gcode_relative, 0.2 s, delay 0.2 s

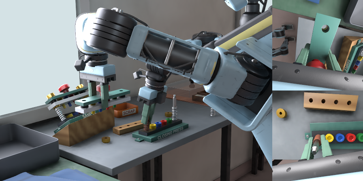R 487 16 68, 25 2 -97, -1 -100 -2, 18. L 532 222 171, -1 -1 -100, 98 -19 0, 40. Base. Camera -260 1271 518, 52 -82 -23, -85 -53 -2

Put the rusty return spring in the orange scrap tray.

T1 G91 G1 X0.3 Y-1.2 Z33.9 A0.0 B0.0 C0.0 S0.0
T2 G91 G1 X0.0 Y0.0 Z0.0 A0.0 B0.0 C0.0 S29.8
